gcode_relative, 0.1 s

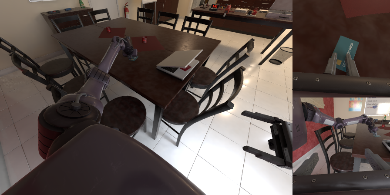R 404 -122 160, -23 97 -7, 97 23 10, 110. L 664 669 17, 53 38 -76, 59 -81 0, 19. Camera 113 49 459, 49 41 -77, 64 -77 0

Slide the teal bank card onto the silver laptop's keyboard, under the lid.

T2 G91 G1 X-9.0 Y-11.5 Z0.1 A0.0 B0.0 C0.0 S19.2
